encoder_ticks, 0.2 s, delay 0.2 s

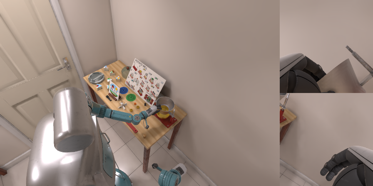R joints 42 39 -41 120 40 -86 35, 458 -163 290, -2 2 -100, 95 32 -2, 40, tips 16 20 124, 24 75 125, 7 75 125. L joints 9 26 -27 83 -72 -44 105, 555 340 156, 72 28 -63, -58 -24 -77, 2, tips 16 -41 122, 21 -57 122, 5 -58 120. Torso joints 453. Base. Camera 211 -335 1211, 17 64 -75, 97 -25 0
2524,2493,1583,3410,2506,1071,2442,40,16,20,124,24,75,125,7,75,125,2155,2338,1735,2988,1223,1547,3243,2,16,-41,122,21,-57,122,5,-58,120,453,0,0,2048

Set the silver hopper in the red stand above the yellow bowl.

2523,2493,1583,3410,2506,1071,2442,40,16,20,124,24,74,125,7,75,125,2164,2325,1721,2930,1169,1548,3310,0,18,-53,117,21,-50,119,5,-52,117,453,0,0,2048
